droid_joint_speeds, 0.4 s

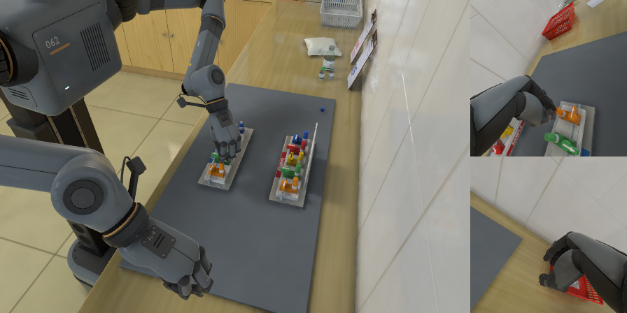R joints 98 94 -111 114 72 -38 49, 611 -352 250, 1 1 -100, 100 3 1, 28, tips 17 24 123, 25 68 125, 6 69 124, -13 40 67. L joints 64 68 -94 129 28 -42 65, 479 68 103, 0 -1 -100, -80 60 0, 0, tips 17 -39 124, 24 -51 125, 6 -51 124, -13 -40 67. Torso joints 701. Base. Camera 786 -545 755, -29 66 -69, 92 40 0

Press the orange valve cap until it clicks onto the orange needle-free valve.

[0.00, -0.02, 0.00, -0.01, 0.01, -0.01, 0.01, 0.71, 0.000, 0.000, 0.000, 0.000, 0.000, 0.000, 0.000, 0.000, 0.000, 0.000, 0.000, 0.000, -0.07, -0.02, -0.01, -0.07, -0.07, 0.06, 0.00, 1.00, -0.001, 0.002, 0.001, 0.000, 0.000, 0.000, 0.000, -0.001, 0.002, 0.000, 0.000, -0.013, -0.001, 0.000, 0.000, 0.000]
